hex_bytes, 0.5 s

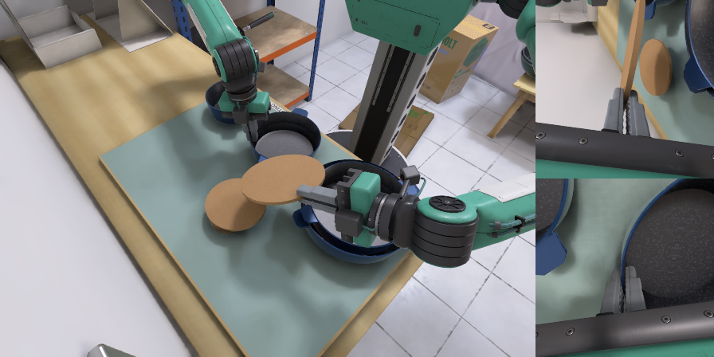R -41 544 559, 13 99 -2, 96 -13 -23, 4. L 64 424 291, -78 35 52, 19 92 -34, 5. Camera 601, 0 79 61, 100 0 0

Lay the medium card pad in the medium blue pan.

7F28CD4738057F3883FFFB958243C2672797893FFF
